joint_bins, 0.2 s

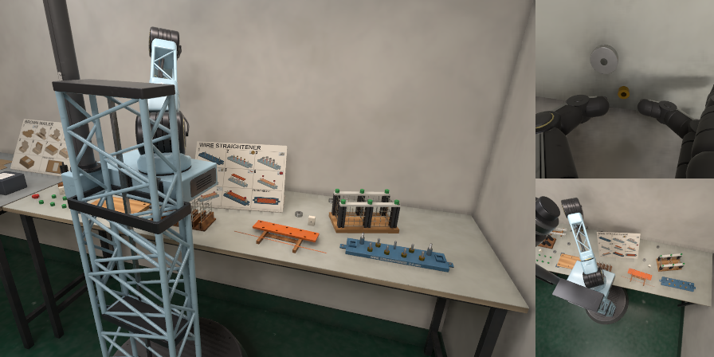R joints -36 54 10 97 -32 23 -36, 612 488 31, 17 5 -98, -27 96 1, 37, tips 0 -33 158, 30 120 161, 0 27 160, -30 125 157. Torso joints 576. Base. Camera -694 -687 653, 85 38 -36, 41 -91 2

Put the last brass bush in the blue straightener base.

127 131 127 127 127 126 129 45 128 131 129 128 128 128 128 124 128 128 128 128 128 128 128 128
